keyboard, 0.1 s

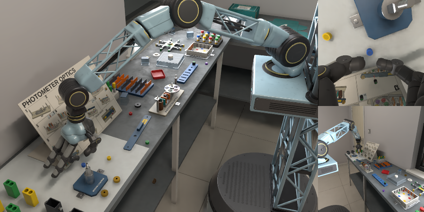R -302 837 863, -5 100 -4, -74 -6 -67, 20, tips 0 -23 158, 30 122 160, 0 20 160, -30 122 159. Base. Camera 888, -1 58 82, 100 1 0

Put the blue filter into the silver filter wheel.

> f8 w1
